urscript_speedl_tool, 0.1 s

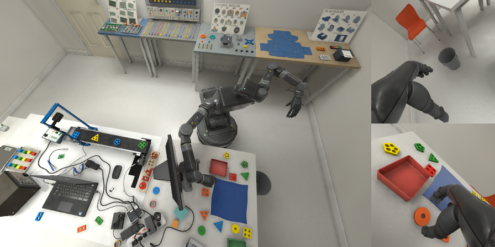R 121 1104 121, 0 100 0, 99 0 -13, 65, tips 15 7 124, 24 86 125, 6 86 125, -10 40 66, -21 39 59. L 872 1090 692, 0 100 0, 21 0 98, 96, tips 15 12 123, 21 -106 124, 4 -106 125, -13 -107 122, -28 -104 102. Base. Camera 1163, -3 88 47, 100 3 0

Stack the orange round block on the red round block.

speedl(in_tool([0.000, -0.001, 0.036, 0.00, 0.00, 0.00]), a=5) # right
rq_move(83) # right
set_thumb([0.000, 0.000, 0.000]) # right
set_index([0.000, 0.000, 0.000]) # right
set_middle([0.000, 0.000, 0.000]) # right
set_ring([0.000, 0.000, 0.000]) # right
set_little([0.000, 0.000, 0.000]) # right
speedl(in_tool([0.000, 0.000, 0.000, 0.00, 0.00, 0.00]), a=5) # left
rq_move(0) # left
set_thumb([0.000, 0.000, 0.000]) # left
set_index([0.000, 0.000, 0.000]) # left
set_middle([0.000, 0.000, 0.000]) # left
set_ring([0.000, 0.000, 0.000]) # left
set_little([0.000, 0.000, 0.000]) # left
set_base([0.000, 0.000, 0.00])
